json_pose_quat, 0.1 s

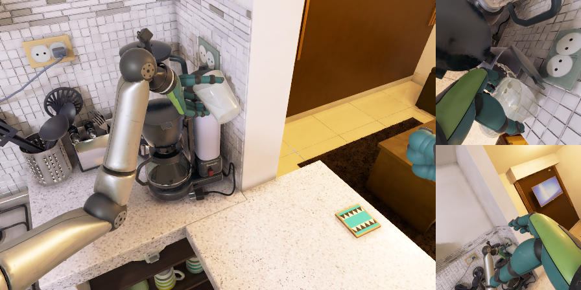R 417 -119 612, -21 96 -18, 87 27 40, 96, tips 15 -12 123, 21 106 124, 4 106 125, -13 107 122, -28 104 102. L 676 438 348, 94 -29 -20, 3 -49 87, 73, tips 15 -1 125, 21 -89 126, 4 -88 125, -13 -86 122, -27 -84 110. Camera 271 -150 767, 45 62 -64, 81 -59 0
{"right": {"position": [0.417, -0.119, 0.612], "rotation": [0.405, -0.344, -0.685, -0.498], "gripper": 0.096, "thumb": [0.015, -0.012, 0.123], "index": [0.021, 0.106, 0.124], "middle": [0.004, 0.106, 0.125], "ring": [-0.013, 0.107, 0.122], "little": [-0.028, 0.104, 0.102]}, "left": {"position": [0.676, 0.438, 0.348], "rotation": [0.407, 0.714, 0.298, 0.486], "gripper": 0.073, "thumb": [0.015, -0.001, 0.125], "index": [0.021, -0.089, 0.126], "middle": [0.004, -0.088, 0.125], "ring": [-0.013, -0.086, 0.122], "little": [-0.027, -0.084, 0.110]}}

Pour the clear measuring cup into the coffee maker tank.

{"left": {"position": [0.676, 0.439, 0.349], "rotation": [0.427, 0.702, 0.311, 0.477], "gripper": 0.058, "thumb": [0.017, -0.031, 0.124], "index": [0.020, -0.069, 0.125], "middle": [0.005, -0.078, 0.124], "ring": [-0.013, -0.081, 0.122], "little": [-0.027, -0.085, 0.110]}}
